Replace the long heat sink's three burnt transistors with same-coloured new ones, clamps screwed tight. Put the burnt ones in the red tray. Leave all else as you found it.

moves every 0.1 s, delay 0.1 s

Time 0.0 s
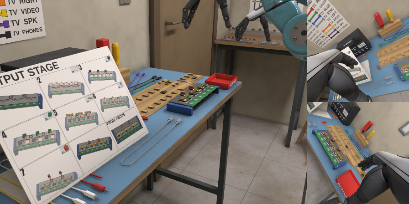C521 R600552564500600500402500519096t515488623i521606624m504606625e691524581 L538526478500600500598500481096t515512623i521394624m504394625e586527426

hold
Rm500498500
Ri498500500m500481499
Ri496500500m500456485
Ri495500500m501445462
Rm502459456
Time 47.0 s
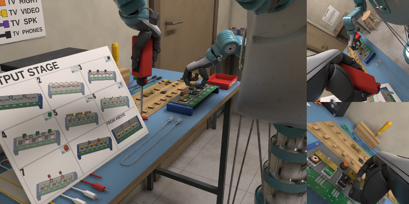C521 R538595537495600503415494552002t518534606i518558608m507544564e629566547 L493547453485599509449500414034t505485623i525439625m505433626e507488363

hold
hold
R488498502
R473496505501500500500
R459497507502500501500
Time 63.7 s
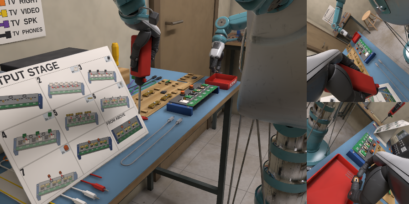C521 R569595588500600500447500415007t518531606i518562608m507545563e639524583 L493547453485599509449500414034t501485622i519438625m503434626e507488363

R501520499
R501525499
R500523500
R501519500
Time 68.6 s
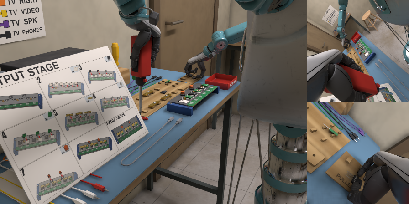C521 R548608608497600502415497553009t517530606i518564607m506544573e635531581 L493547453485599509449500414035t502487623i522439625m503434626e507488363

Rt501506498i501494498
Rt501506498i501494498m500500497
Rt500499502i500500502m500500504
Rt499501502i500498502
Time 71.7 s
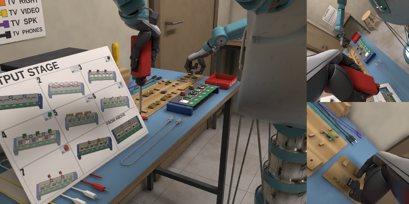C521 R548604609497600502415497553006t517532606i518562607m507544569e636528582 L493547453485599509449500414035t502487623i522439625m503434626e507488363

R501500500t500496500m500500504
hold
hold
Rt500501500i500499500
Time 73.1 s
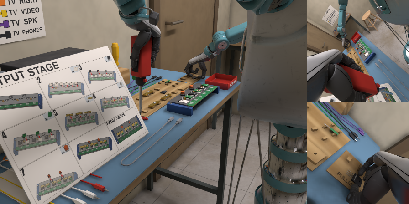C521 R549608608497600502415496553013t518527607i517567607m507543574e636530581 L493547453485599509449500414035t502487623i522439625m503434626e507488363

hold
Ri500495500
Rt500502500i501495500
Rt500502500i501495500
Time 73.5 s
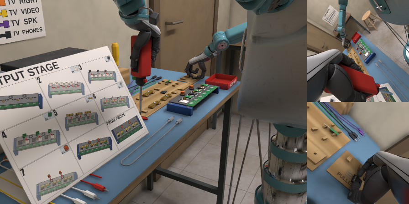C521 R549608608497600502415496553007t518531607i518562608m507543574e636530581 L493547453485599509449500414035t502487623i522439625m503434626e507488363

Rt500499499i500498499
Rt500502497i500496497m500500498
Rt501505496i501494496m500500497
Rm500500497
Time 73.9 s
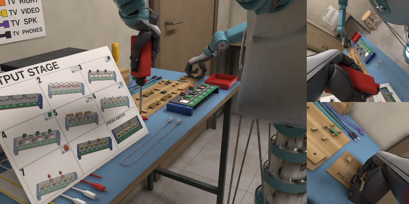C521 R549608608497600502415496553007t518531606i518561608m507543573e635530581 L493547453485599509449500414035t502487623i522439625m503434626e507488363

Rt500507497i501492497m500500497
R501500499m500500497
R501497499m500500497
R501495500m500500497
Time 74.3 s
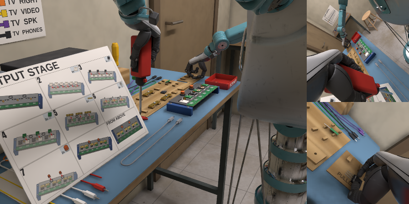C521 R549608608497600502415497553007t518531607i518562608m507544569e636530581 L493547453485599509449500414035t502487623i522439625m503434626e507488363

R500493500
R500488500m500500497
R500485500
R500489501
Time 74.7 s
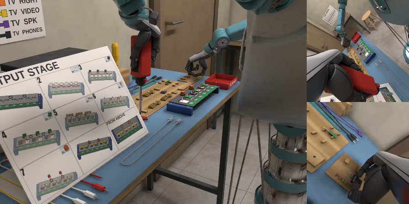C521 R549604608497600502415497553007t518531607i518562608m507544566e637529581 L493547453485599509449500414035t502487623i522439625m503434626e507488363

R500496500m500501498
hold
hold
R500487498
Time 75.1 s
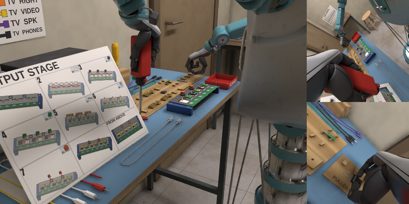C521 R549602608497600502415497553007t518531607i518562608m507545563e637528582 L493547453485599509449500414035t502487623i522439625m503434626e507488363

R499475494500499500500
R495475478500490500500
R491484460499480500500
R488493450499474500500e497493503
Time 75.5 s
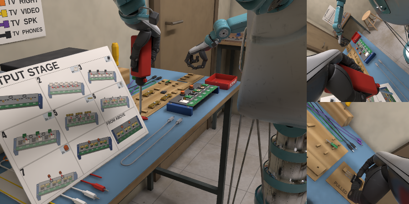C521 R548594602497600502410497544007t518531607i518562608m507545563e640525583 L493547453485599509449500414035t502487623i522439625m503434626e507488363

R487497447499473500500e492495502
R487499446499473500500e488498501
R488500446499474500500e485499501
R488500446499474500500e482501500
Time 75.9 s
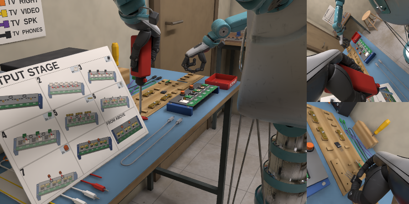C521 R542593579497600500400497507007t518531607i518562608m507545563e637523584 L493547453485599509449500414035t502487623i522439625m503434626e507488363

R488500446499474500500
R487499446499473500500
R487500446499473500500
R487500447499474500500
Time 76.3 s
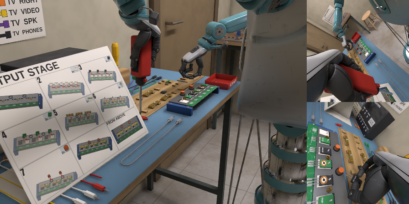C521 R537593556497600498405497468007t518531607i518562608m507545563e628524583 L493547453485599509449500414035t502487623i522439625m503434626e507488363

R488499447499474500500
R488499446499474500500
R487500446499474500500e460504486
R487500447500474500500
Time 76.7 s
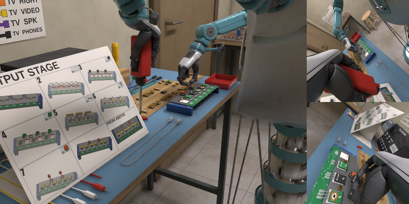C521 R531593534499600496424496435007t518531607i518562608m507545563e614526580 L493547453485599509449500414035t502487623i522439625m503434626e507488363

R488500450500475500500
R492506461499481499500
R495510476499488500500
R498508489500494500500
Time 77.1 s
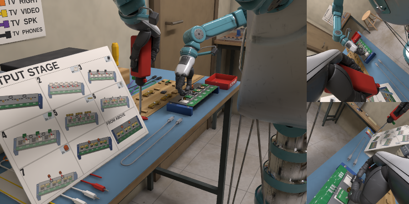C521 R527594515501600495448497415007t518531607i518562608m507545563e598529572 L493547453485599509449500414035t502487623i522439625m503434626e507488363

R499503497
hold
hold
hold
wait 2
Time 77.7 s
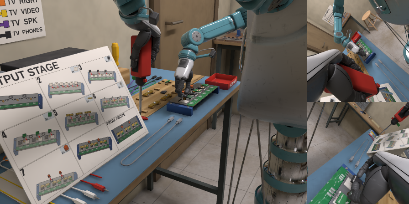C521 R526596513501600496451497413007t518531607i518562608m507545563e596530570 L493547453485599509449500414035t502487623i522439625m503434626e507488363

hold
R501500501
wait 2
Lt504475496i499512496m500510496
hold
R500501500
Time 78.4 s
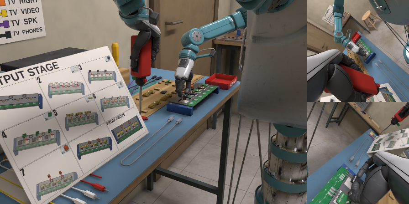C521 R526596514501600496451497413007t518531607i518562608m507545563e596530570 L493547453485599509449500414035t502487623i522439625m503434626e507488363

R499503500500500499500
R499505500
R500505500
R501504500
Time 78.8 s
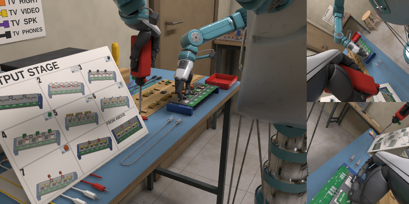C521 R526597514502600496451497413007t518531607i518562608m507545563e596531569 L493547453485599509449500414035t502487623i522439625m503434626e507488363

R500504500
R500504500
hold
hold
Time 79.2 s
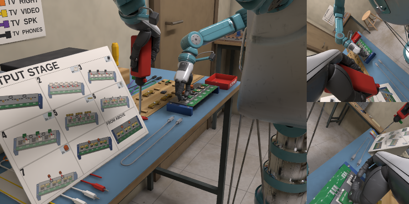C521 R526599514502600496451497413007t518531607i518562608m507545563e596532569 L493547453485599509449500414035t502487623i522439625m503434626e507488363

hold
Rt500503499i501496498
Rt501500500i500499500
Rt500499500i500501500
Rt500498500i500502500
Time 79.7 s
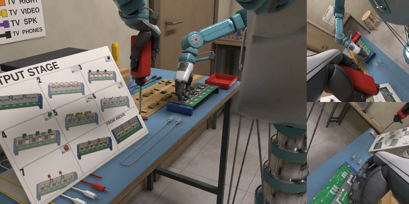C521 R526599514502600496451497413007t518531607i518561608m507545563e596532569 L493547453485599509449500414035t502487623i522439625m503434626e507488363

Rt499497500i499503500
Rt499499500i499503500m500499504
Ri500502500m500499507
Rm500499507
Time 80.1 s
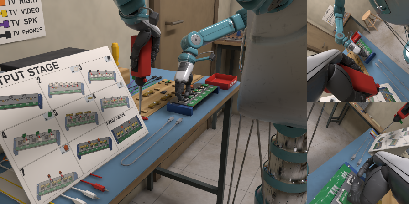C521 R526599514502600496451497413011t518528607i517564608m507544564e596532569 L493547453485599509449500414035t502487623i522439625m503434626e507488363

R500497500m500500506
R500490500m500500504
R500489500
R500494500m500500502
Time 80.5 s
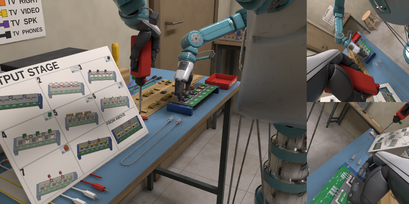C521 R526597514502600496451497413010t517529607i518565608m507543572e596531569 L493547453485599509449500414035t502487623i522439625m503434626e507488363

hold
hold
R498501502500501500500t500503500i500496500
R496503503501502501500t500505500i500494500
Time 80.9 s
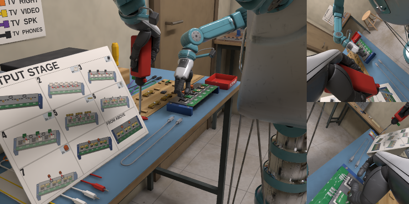C521 R526596514502600496451497413010t517529607i518565608m507543574e596530570 L493547453485599509449500414035t502487623i522439625m503434626e507488363

R496504502501503502500
R497504502501503503500
R498502502501502502500
R499501501i500499499
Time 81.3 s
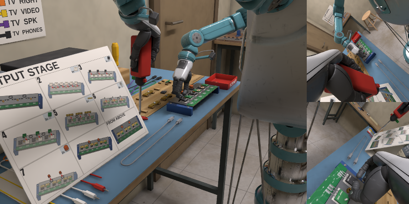C521 R524597515499600497447497415003t517534607i518560608m507543574e596531570 L493547453485599509449500414035t502487623i522439625m503434626e507488363

R500502500t501499498i501497498m500500499
R500504500t500500499i500499500m499500500
R500504500i500499499
R500504500t500504499i500497499m500500498
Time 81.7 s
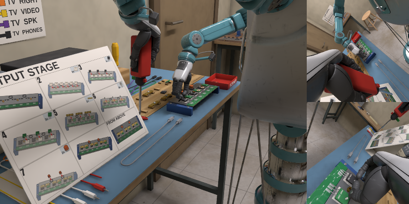C521 R524598515499600497447497415002t518534606i518558608m506543574e596531569 L493547453485599509449500414035t502487623i522439625m503434626e507488363

R500504500t500500501i500500499m500501500
R500504500t500500501i500501501m500500501
R500503500
R500500500m500500501
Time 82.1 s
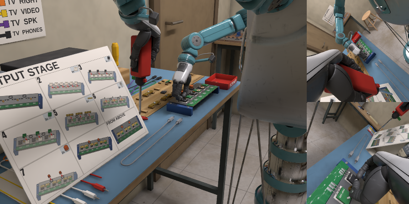C521 R524600515499600497447497415001t518535606i519558607m506543574e596532569 L493547453485599509449500414035t502487623i522439625m503434626e507488363

R500494500e498493503
R500490500t500497500i499503500
R500492500t500494501i499507500
Ri499506500
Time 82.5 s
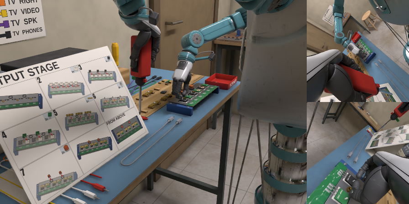C521 R524597515498600497447497415003t518533606i518560608m506543575e596530570 L493547453485599509449500414035t502487623i522439625m503434626e507488363

Rt500497500
hold
hold
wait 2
R506493507t500497500i500503500
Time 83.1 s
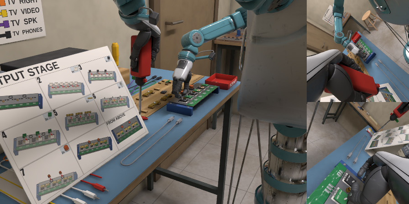C521 R524597515499600497447497415010t518530607i518565608m506543575e596530570 L493547453485599509449500414035t502487623i522439625m503434626e507488363

R512488516
R520490528
R527497536
R531501540
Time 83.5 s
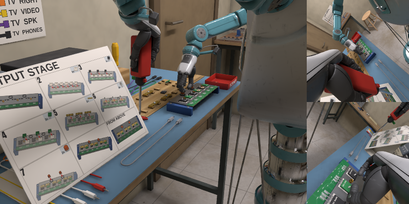C521 R530593523498600498447497415014t518527607i517568608m506543575e602528574 L493547453485599509449500414035t502487623i522439625m503434626e507488363

R530502539
R523506530e525496510
R514510519
R506507509
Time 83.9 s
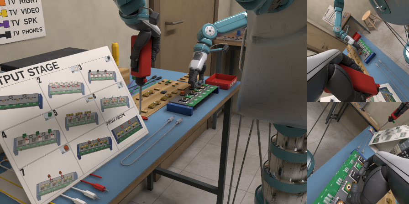C521 R541595537498600497447497415014t518527607i517568608m506543575e617527580 L493547453485599509449500414035t502487623i522439625m503434626e507488363

hold
hold
R500501500
hold
R500503500
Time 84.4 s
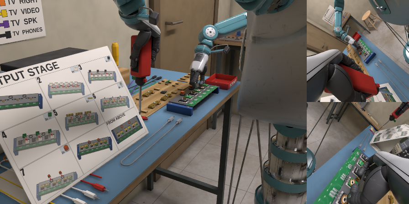C521 R542597539498600497447497415014t518527607i517568608m506543575e618527581 L493547453485598509449500414035t502487623i522439625m503434626e507488363

R500507500500501500500
R500509500
R500509499501501500500
R500506500
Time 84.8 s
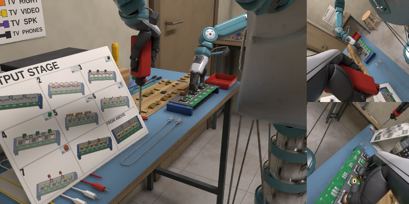C521 R542599539499600497446497416014t518527607i517568608m506543575e618528580 L493547453485599509449500414035t502487623i522439625m503434626e507488363

hold
hold
Rt500505500i500495500
R500501500
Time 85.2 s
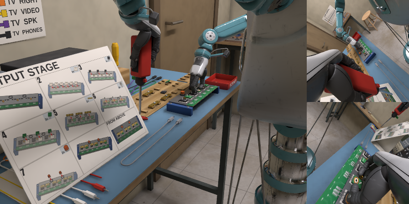C521 R542600539499600498446498416014t518527606i517568608m506543575e618529580 L493547453485599509449500414035t502487623i522439625m503434626e507488363

Ri501495500
R500501500499500500500i501495500
Ri501495500
Rt500498499i500499499
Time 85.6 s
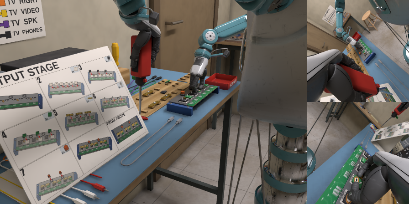C521 R542600539499600498446497416007t518531607i518562608m506543575e618529580 L493547453485599509449500414035t502487623i522439625m503434626e507488363

Rt500501498i500497498m500500498
Rt500505497i500495497m500500497
R500500500i501494497m500500497
R500499500t500507498i501492497m500500497
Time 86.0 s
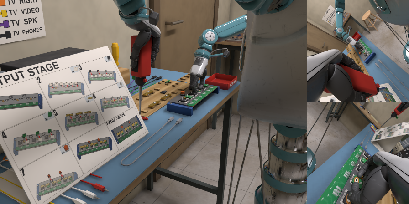C521 R542601539499600498446497416007t518531606i518561608m506544572e618529580 L493547453485599509449500414035t502487623i522439625m503434626e507488363

R500497500m500500497
R500494500t500504498i501494498m500500497
R500493500t500503498i501496498m500500497
R500493500m500500497
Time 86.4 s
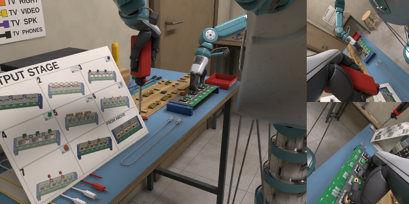C521 R542599539499600498446497416007t518531607i518561608m506544569e618528580 L493547453485599509449500414035t502487623i522439625m503434626e507488363

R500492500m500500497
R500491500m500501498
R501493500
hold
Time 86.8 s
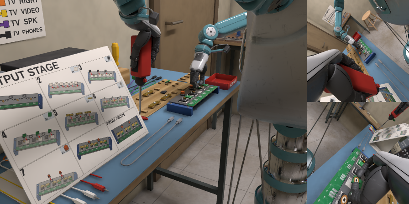C521 R542596539499600498446497416007t518531607i518561608m506544565e619527581 L493547453485599509449500414035t502487623i522439625m503434626e507488363

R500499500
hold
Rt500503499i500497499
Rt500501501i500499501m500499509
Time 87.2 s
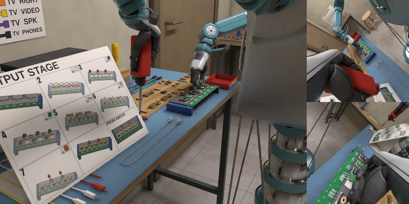C521 R542595539499600498446497416003t518533605i519557606m506545565e619526581 L493547453485599509449500414035t502487623i522439625m503434626e507488363

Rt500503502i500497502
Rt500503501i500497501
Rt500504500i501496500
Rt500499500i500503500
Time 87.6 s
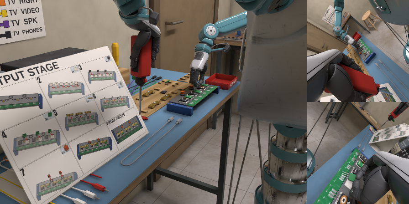C521 R542595539499600498446497416000t518537606i519554608m506543574e619526581 L493547453485599509449500414035t502487623i522439625m503434626e507488363

R499501498500500502500t500492501i499510500
R498502495501499504500t499489500i498514500
R497503494501499506500i498510500
R496504494500499506500
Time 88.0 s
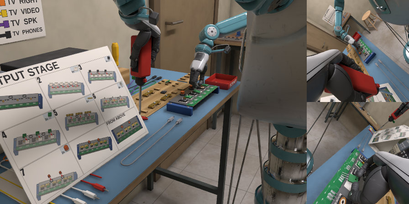C521 R542596538495600499447496415010t517529607i518565608m506544574e619527581 L493547453485599509449500414035t502487623i522439625m503434626e507488363

R497504495500499505500
R498505496501499504500
R499507497501500503500
R500508498
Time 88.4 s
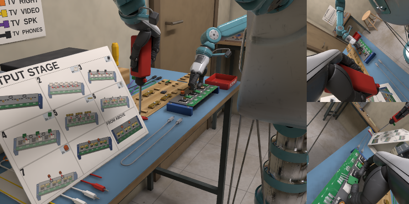C521 R540598536488599499448493415014t517527606i517568608m506544574e620529580 L493547453485599509449500414035t502487623i522439625m503434626e507488363

R500506500
hold
hold
R500500500t500501500i500498500
Rt501505500i501495500
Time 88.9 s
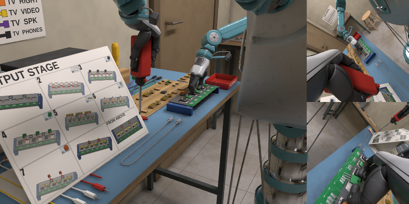C521 R540600536487599499448493415014t517527606i517568608m506544574e620530580 L493547453485599509449500414035t502487623i522439625m503434626e507488363

Ri501495500
Ri501495500
Ri500495500
Rt500497500i500499500
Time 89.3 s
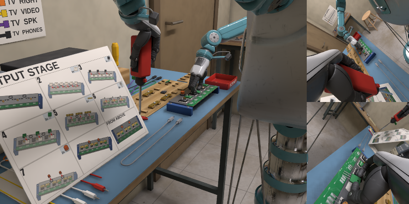C521 R540600536487599499448493415007t518531606i518563608m506544574e620530580 L493547453485599509449500414035t502487623i522439625m503434626e507488363

Rt499500499i500497498m500500499
Rt500504498i501495497m500500497
Rt500505498i501494497
R500498500t500506498m500500497
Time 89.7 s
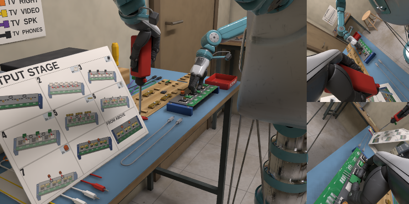C521 R540600536487599499448493415007t518530606i518561608m506544572e620530580 L493547453485599509449500414035t502487623i522439625m503434626e507488363

R500496500t500506497i501493497m500500497
R500494500t500507497i501492497m500500497
R500494500m500500497
R500491500
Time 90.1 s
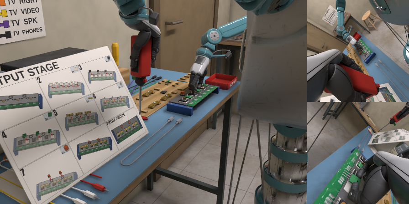C521 R540598536487599499448493415007t518531607i518561608m506544568e620530580 L493547453485599509449500414035t502487623i522439625m503434626e507488363

R500487500m500500497
R500489500
Rm500500497
hold
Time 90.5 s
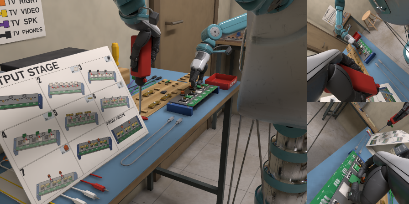C521 R540594536487599499448493415007t518531607i518561608m507544565e620528581 L493547453485599509449500414035t502487623i522439625m503434626e507488363

hold
R507497509499497500500m500501499e505494503
R515495519500494499500
R522497531500492498500
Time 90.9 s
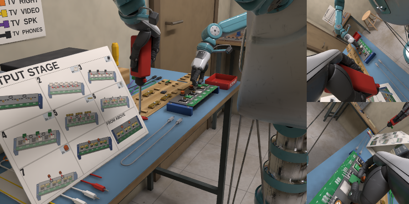C521 R542593538487599499450492414007t518531607i518561608m506544563e621527581 L493547453485599509449500414035t502487623i522439625m503434626e507488363

R527501538500490497500
R530502542500488497500
R531502542501488497500
R531502542501488496500
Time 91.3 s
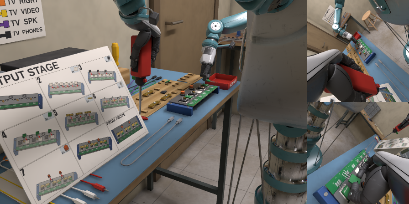C521 R554593554491600497464494407007t518531607i518561608m506545563e629525583 L493547453485599509449500414035t502487623i522439625m503434626e507488363

R531502542502488496500e509492503
R530502542502488497500e506491503
R530502542502489497500
R530502541501489497500
